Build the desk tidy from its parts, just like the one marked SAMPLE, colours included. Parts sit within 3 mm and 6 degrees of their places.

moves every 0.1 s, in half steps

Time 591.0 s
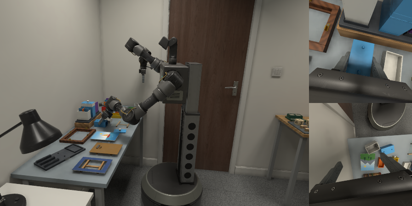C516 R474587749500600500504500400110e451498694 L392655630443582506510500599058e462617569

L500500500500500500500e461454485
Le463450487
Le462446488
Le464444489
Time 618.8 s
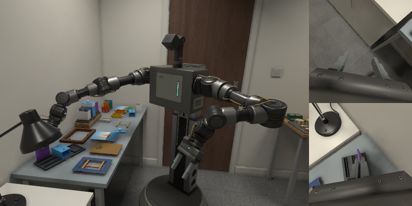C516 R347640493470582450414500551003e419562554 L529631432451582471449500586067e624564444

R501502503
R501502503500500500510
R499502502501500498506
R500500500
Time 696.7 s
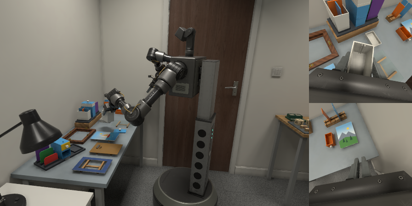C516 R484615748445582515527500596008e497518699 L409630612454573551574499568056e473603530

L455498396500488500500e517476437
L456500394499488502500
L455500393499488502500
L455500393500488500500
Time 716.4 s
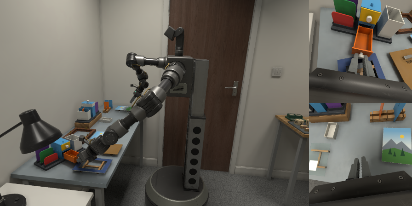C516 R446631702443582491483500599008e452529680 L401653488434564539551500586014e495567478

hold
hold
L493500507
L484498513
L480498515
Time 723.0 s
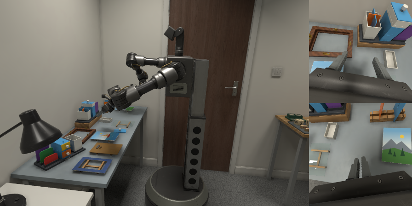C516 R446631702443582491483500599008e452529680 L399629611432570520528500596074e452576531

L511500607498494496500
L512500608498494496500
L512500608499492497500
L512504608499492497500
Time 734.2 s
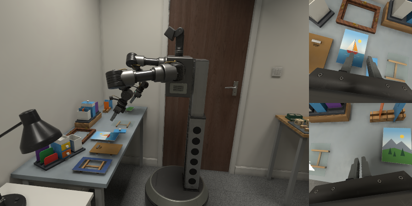C516 R446631702443582491483500599008e452529680 L428630584450586504507500600037e444546530

L561554577500484493500e464482675
L560556575500486493500e482488673
L543556561499488494500e496500639
L525554544499492494500e506516589
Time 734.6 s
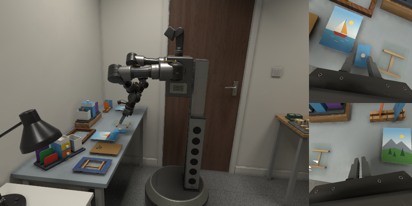C516 R446631702443582491483500599008e452529680 L440642600453588498497500600037e440544565

L512534521e505516538
L504512505
hold
hold
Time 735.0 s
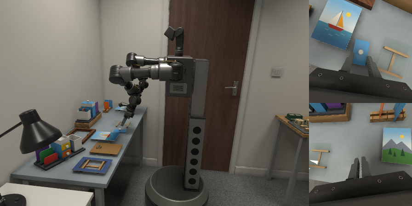C516 R446631702443582491483500599008e452529680 L441647602455589498495500600037e440546570

hold
hold
hold
hold
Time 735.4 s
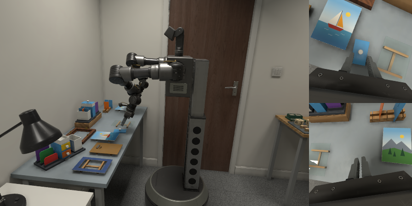C516 R446631702443582491483500599008e452529680 L441647603455589498495500600037e440546569

L499500502
hold
hold
hold
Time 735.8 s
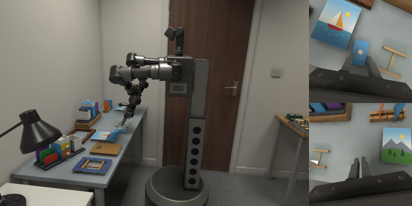C516 R446631702443582491483500599008e452529680 L441647603455589498495500600037e440546570

L486530500
L473558501e503554468
L474556499e506562460
L481538499e506544470
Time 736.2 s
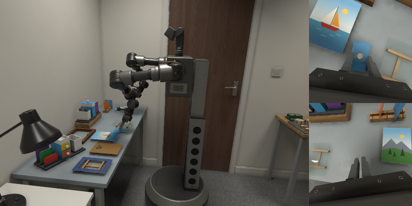C516 R446631702443582491483500599008e452529680 L437656603455589497495500600037e441555564

L491520499502500501500e503520485
hold
hold
L500498500500500500462
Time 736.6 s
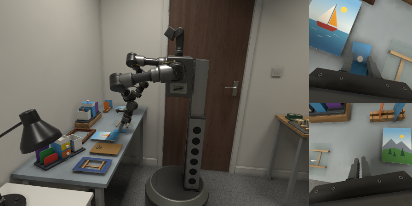C516 R446631702443582491483500599008e452529680 L436658603455589498495500600037e442557563

hold
hold
hold
hold
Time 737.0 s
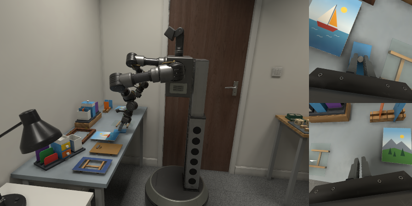C516 R446631702443582491483500599008e452529680 L436658603455589498495500600017e441557563

hold
hold
hold
L490472486500502500500
L476444468500506500500
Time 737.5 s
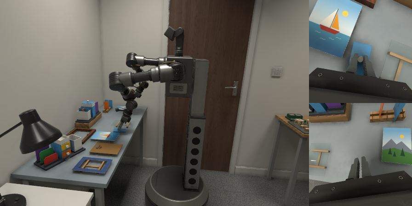C516 R446631702443582490483500599008e452529680 L434654601454589498496500600016e441555561

L460436448500510500500
L452444433500512500500
L445446425500512500500
L444446427500512500500
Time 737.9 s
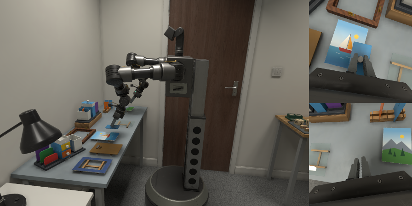C516 R446631702443582491483500599008e452529680 L423642586455589502505500600016e441543540

L447446429500512500500e527448395
L445446428500514500500e539462391
L445446428500514500500e545480393
L445448425500514500500e548476407
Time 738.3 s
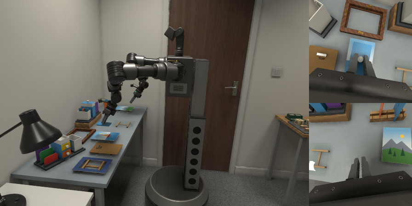C516 R446631702443582491483500599008e452530680 L411630571455589507515500599016e449535517

L443450424500512500500
L443454424500514500500
L443462424500514500500
L440470422500514500500
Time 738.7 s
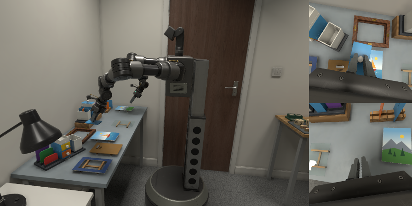C516 R446631702443582491483500599008e452529680 L399621554456589511525500597016e459529502

L438480418501514503500
L437486415501514503500
L437492415500514500500e510496490
L438496418500514500500
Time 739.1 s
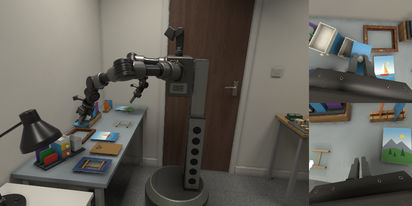C516 R446631702443582491483500599008e452529680 L385618536458589517535499594016e463529497

L437498419499514502500
L438500418499514502500
L437500415499514502500e477526526
L441504417500514500500e467534540
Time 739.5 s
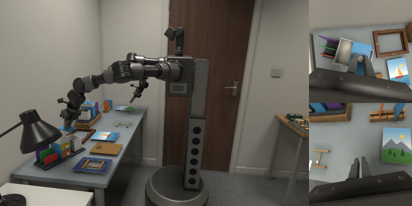C516 R446631702443582491483500599008e452529680 L372618518460589521546499589016e460532500

L452516433500510500500
L461522451499506502500
L479516474
L494506491497500501500
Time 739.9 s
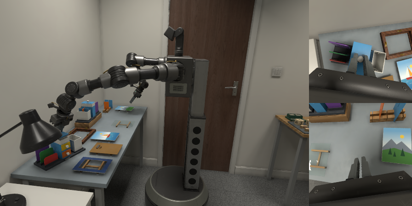C516 R446631702443582491483500599008e452529680 L365622509460589523549500587016e453540509

hold
hold
hold
hold
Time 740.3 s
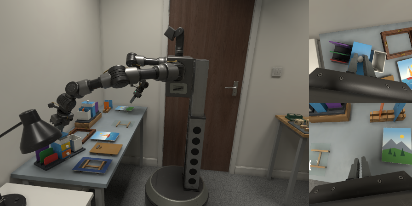C516 R446631702443582491483500599008e452529680 L365622509460589522549500587016e453540510

L500508500502500501500
L502518501
L502522501502500501500
L499520502
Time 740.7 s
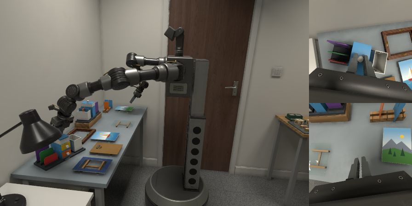C516 R446631702443582491483500599008e452529680 L365626509460589523549500587016e453543510

L500512500
L500504500
hold
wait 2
L500500500500500500510
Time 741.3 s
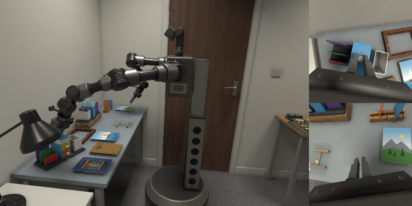C516 R446631702443582491483500599008e452529680 L365627509460589523549500587016e453544510

hold
hold
hold
L503494499
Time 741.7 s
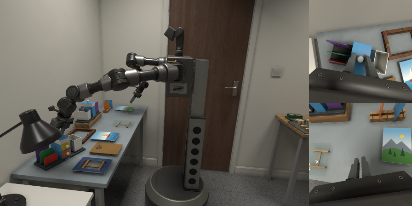C516 R446631702443582491483500599008e452529680 L365627509460589523549500587026e453544510

L511470495
L518448491
L516458491
hold
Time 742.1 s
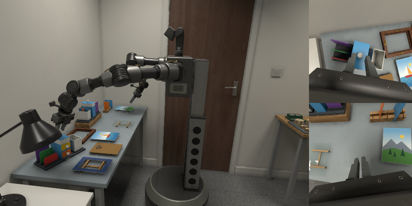C516 R446631702443582491483500599008e452529680 L368619508460588523549500587026e456537505

hold
L497502501
hold
hold
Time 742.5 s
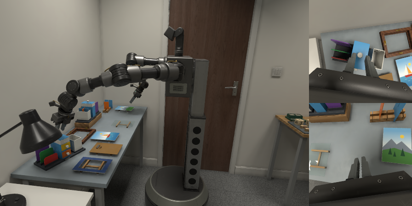C516 R446631702443582491483500599008e452529680 L367619508460589523549499587026e456537505

hold
L501498498
hold
hold
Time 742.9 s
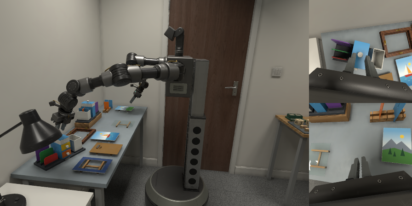C516 R446631702443582491483500599008e452529680 L368619507460589523549500587026e456537505

hold
R470490523500504500511 L537500521502498501500e536494455
R439482545500508500500 L572500540502494504500e570488413
R427484556500508500500 L589496547501494506500
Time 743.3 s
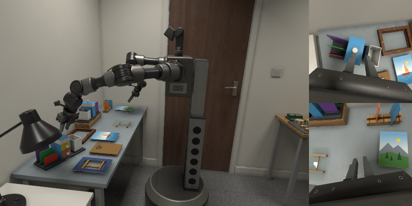C516 R439629707443582492486500599019e453527678 L375619511458588523548500588026e464536495

R423492558500510500500 L593496552504494505500
R419500563500510500500 L591496555504494505500
R417502564500510500500e497504518 L591500555504494505500
R416502566500510500500e498504523 L592506557504492505500
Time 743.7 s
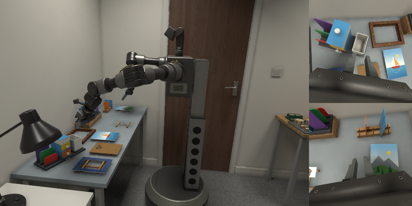C516 R422628720443582495493501600019e453528679 L395619523453586522543500590026e479535482

R418498562502510501500e497508529 L592514554504492505500
R421498562502510501500e498510535 L590526550502494504500
R417500564502512501500e496514544 L588534549502494504500
R417500564500512500500e497518549 L583540548504494505500
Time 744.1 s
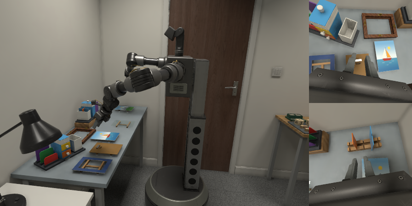C516 R404628733442582500500500600019e452530687 L414624534449583521538501593026e487539477

R417502564500510500500e498538545 L580548546504494505500
R430512551502508501500e499546536 L554534530
R444522534502506501500 L519512511
R466518520 L502502501
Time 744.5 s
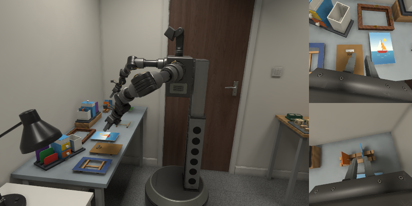C516 R388630744443582503506500600019e452538696 L425630540446582520535500594026e489543476

hold
R500502500
R501500498500500500500
hold
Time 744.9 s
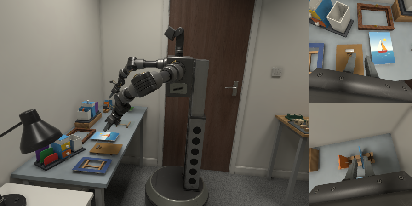C516 R387631745443582504506500600019e452539698 L426631540446582520535500594026e489543476

hold
hold
hold
R500500500 L499502502
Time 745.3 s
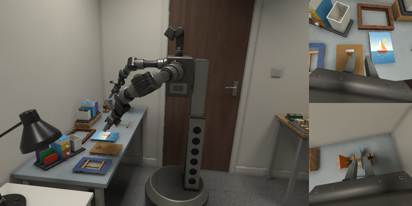C516 R387632745443582504507500600019e452539698 L425631540446582520535500594026e489543476

hold
hold
hold
hold
R489530502
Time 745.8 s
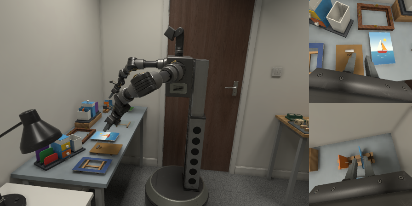C516 R387632745443582504507500600019e452539698 L425631540446582520535500594026e488543476

R476558503502500501500e505564513
R475558505e508566510
R482540502
R492518502500500500500
